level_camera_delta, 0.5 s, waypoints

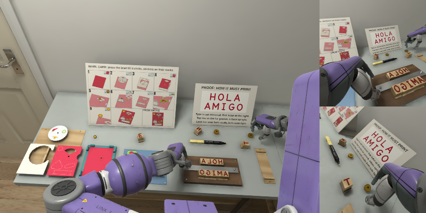R 496 845 613, -1 100 0, -46 0 89, 22, tips 15 20 124, 15 70 125, 6 44 74, -10 40 66. L 143 817 443, 47 88 -3, -5 -1 -100, 25, tips 16 -18 125, 15 -73 125, 6 -43 75, -10 -40 66. Base. Camera 894, 3 74 67, 100 -5 0

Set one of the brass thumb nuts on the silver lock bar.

R498503502500500500498t500503500i500502501m500500501r500500501 L500500500501501501499t500499500i500499500m500500500r500500500 B500500500
